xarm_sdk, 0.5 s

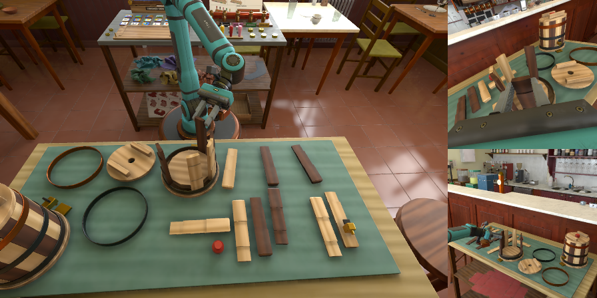R 536 267 200, 92 -17 -34, -18 -98 -1, 36. Base. Camera 1002 485 661, -62 -18 -76, -32 95 3
arm.set_servo_cartesian([535.5, 267.1, 200.1, -178.8, -69.9, -11.7])
arm.set_gripper_position(277)
base.move(0.0, 0.0, 0.0)

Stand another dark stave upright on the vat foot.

arm.set_servo_cartesian([535.4, 266.8, 193.9, -178.9, -69.9, -11.7])
arm.set_gripper_position(0)
base.move(0.0, 0.1, 0.0)
